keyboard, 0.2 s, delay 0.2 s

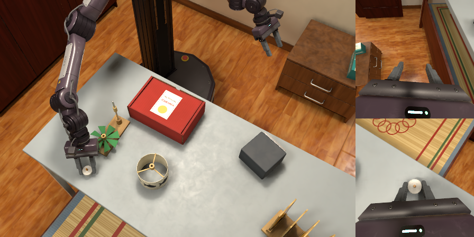R -354 1182 470, 5 86 -51, -100 0 -9, 36. L 377 1108 970, 45 76 -46, -71 0 -70, 60. Base. Camera 1205, -2 87 50, 100 2 0

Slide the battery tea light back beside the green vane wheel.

R> d1 f2 x4
